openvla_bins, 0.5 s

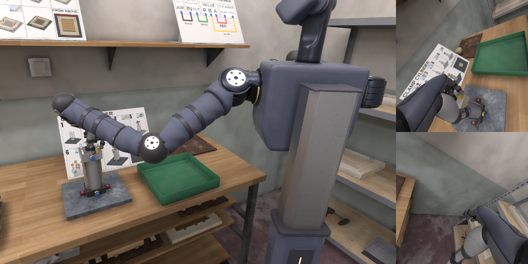R 423 -195 1299, -4 93 37, 5 -37 93, 96, tips 15 -12 123, 21 106 124, 4 106 125, -13 107 122, -28 104 102. L -378 62 926, -4 93 36, -24 34 -91, 17, tips 16 -26 124, 15 -74 127, 6 -44 75, -10 -40 66, -21 -39 59. Camera 647, 4 -93 -37

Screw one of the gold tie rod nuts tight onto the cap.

127 128 128 128 128 128 255 128 128 128 128 128 128 128 128 128 128 128 128 128 128 128 114 123 143 128 128 128 31 128 128 128 128 130 127 128 128 128 128 128 128 128 128 128
